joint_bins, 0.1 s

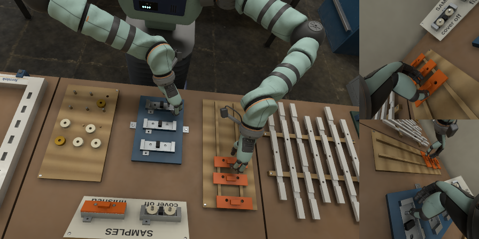R joints 122 32 -102 106 87 -57 92, 460 76 45, -9 -6 -99, 82 56 -11, 19, tips 12 23 104, 20 55 105, 5 56 105. L joints 84 71 -72 94 83 -68 71, 633 281 50, 0 -1 -100, -100 -3 0, 26, tips 12 -20 104, 20 -58 105, 5 -59 106. Torso joints 177. Camera 816 52 677, -44 8 -90, -5 99 11

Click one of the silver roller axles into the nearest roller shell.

129 129 128 129 129 128 128 59 128 130 128 128 126 128 128 126 128 128 128 128 128 128 128 128 83 128 128 128 128 128 128 128 128 128 128
